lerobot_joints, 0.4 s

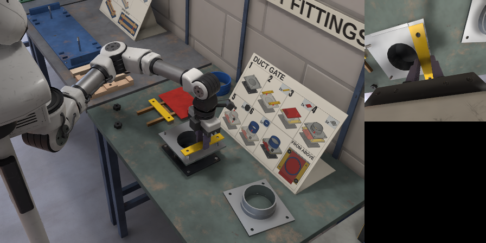R joints -36 95 82 110 82 96 105, 677 -151 115, 0 1 -100, 0 -100 -1, 27. Torso joints 631. Base. Camera 88 -928 1030, 42 64 -65, 84 -54 1
{"j1.pos": -36.3, "j2.pos": 95.4, "j3.pos": 82.3, "j4.pos": 110.3, "j5.pos": 82.4, "j6.pos": 95.8, "j7.pos": 105.5, "grip.pos": 24, "t1.pos": 631.5, "forward.pos": 0.0, "left.pos": 0.0, "turn_left.pos": 0.0}

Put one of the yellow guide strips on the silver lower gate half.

{"j1.pos": -36.4, "j2.pos": 95.1, "j3.pos": 82.8, "j4.pos": 110.6, "j5.pos": 83.0, "j6.pos": 95.2, "j7.pos": 105.3, "grip.pos": 16, "t1.pos": 631.5, "forward.pos": 0.0, "left.pos": 0.0, "turn_left.pos": 0.0}
